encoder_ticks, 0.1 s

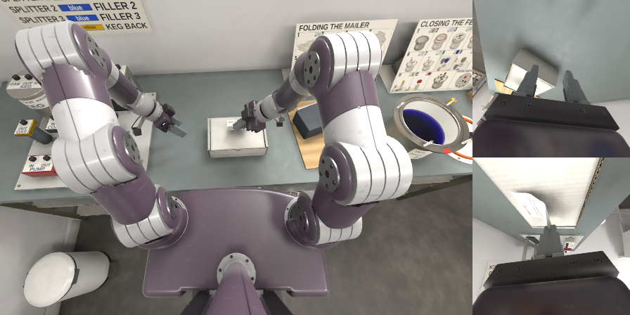R joints -8 16 44 98 79 37 -161, 414 -5 140, 11 61 -78, -98 -7 -19, 0. L joints 20 27 27 103 45 37 -120, 416 217 122, 8 -43 -90, 87 47 -15, 50. Torso joints 728. Base. Head 0 66. Camera 1 1 780, 41 0 -91, 0 -100 0
1955,2228,2551,3161,2945,2470,214,0,2276,2353,2359,3215,2564,2471,687,50,728,0,0,2048,2047,2799

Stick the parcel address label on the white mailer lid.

1955,2258,2569,3148,2948,2474,212,0,2276,2353,2359,3215,2564,2471,687,50,728,0,0,2048,2047,2799
